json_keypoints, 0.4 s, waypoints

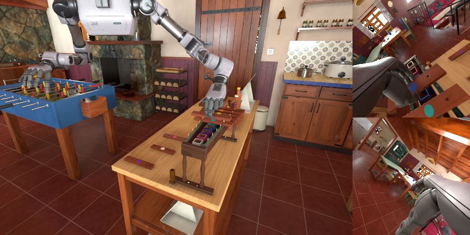R 330 -279 370, 50 -3 -87, 86 9 49, 96, tips 15 -12 123, 26 105 124, 5 106 125, -16 106 122, -40 102 103. L 443 515 267, 0 0 -100, -86 50 0, 29, tips 15 -25 124, 22 -69 125, 5 -69 124, -12 -42 56, -28 -39 51. Base. Camera 1228 326 574, -92 4 -38, 4 100 -1
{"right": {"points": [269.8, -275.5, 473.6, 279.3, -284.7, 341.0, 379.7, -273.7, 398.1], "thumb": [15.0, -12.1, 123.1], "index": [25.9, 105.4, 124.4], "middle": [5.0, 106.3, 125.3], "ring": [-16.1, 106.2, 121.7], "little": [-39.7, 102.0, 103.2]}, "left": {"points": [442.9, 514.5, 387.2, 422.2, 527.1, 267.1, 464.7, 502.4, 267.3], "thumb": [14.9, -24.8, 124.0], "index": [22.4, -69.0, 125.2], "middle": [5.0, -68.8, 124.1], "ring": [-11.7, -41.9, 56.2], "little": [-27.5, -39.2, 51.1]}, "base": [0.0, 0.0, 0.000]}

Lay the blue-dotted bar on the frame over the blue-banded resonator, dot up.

{"right": {"points": [269.8, -275.5, 473.6, 279.3, -284.6, 341.0, 379.7, -273.7, 398.1], "thumb": [15.0, -12.0, 123.1], "ring": [-16.1, 106.2, 121.8]}, "left": {"points": [443.5, 513.6, 378.5, 429.1, 522.7, 258.4, 458.9, 505.0, 258.5], "thumb": [16.8, -40.4, 120.2], "index": [21.5, -60.0, 123.1], "middle": [5.0, -63.1, 122.1], "ring": [-11.4, -41.1, 56.6], "little": [-27.3, -39.3, 51.0]}, "base": [-0.1, 0.1, 0.000]}
